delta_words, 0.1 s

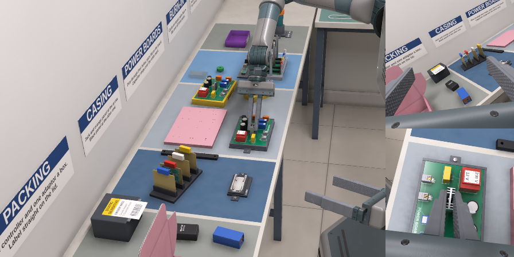R 141 1070 1710, -15 83 -54, -97 0 26, 12. L 253 834 1042, -77 7 64, 63 28 73, 128. Base. Camera 1871, -4 53 85, 100 7 0

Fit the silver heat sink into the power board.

R down 4 tipaway 0 close 12 L right 0 tipaway 0 B500500500
